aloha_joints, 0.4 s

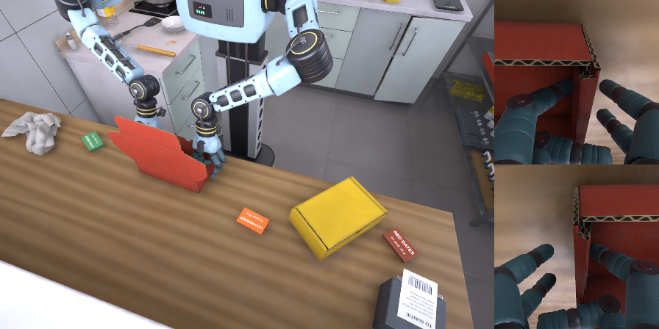R joints 90 28 -125 102 59 -55 1, 474 -110 42, 32 -2 -95, 2 100 -1, 34, tips 18 -31 131, 19 19 131, -19 -22 80, -19 -32 131. L joints 84 29 -119 101 56 -61 -2, 475 113 38, 32 6 -95, -2 100 5, 25, tips 18 31 131, 19 -10 132, -19 19 82, -19 31 131. Torso joints 734. Base. Camera 911 418 730, -58 -22 -79, -37 93 1
[1.468, 0.506, -2.076, 1.766, 0.971, -1.064, -0.028, 0.22, 0.018, 0.031, 0.131, 0.019, -0.010, 0.132, -0.019, 0.019, 0.082, -0.019, 0.031, 0.131, 1.565, 0.485, -2.181, 1.787, 1.026, -0.960, 0.018, 0.30, 0.018, -0.031, 0.131, 0.019, 0.019, 0.131, -0.019, -0.022, 0.080, -0.019, -0.032, 0.131, 0.734, 0.000, 0.000, 0.000]

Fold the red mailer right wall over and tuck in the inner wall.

[1.459, 0.505, -2.079, 1.748, 0.981, -1.052, -0.043, 0.19, 0.018, 0.031, 0.130, 0.019, -0.007, 0.130, -0.019, 0.018, 0.090, -0.019, 0.030, 0.131, 1.540, 0.448, -2.188, 1.739, 1.033, -0.978, 0.018, 0.13, 0.018, -0.031, 0.131, 0.019, 0.007, 0.127, -0.019, -0.017, 0.090, -0.019, -0.032, 0.131, 0.733, 0.000, 0.000, 0.000]
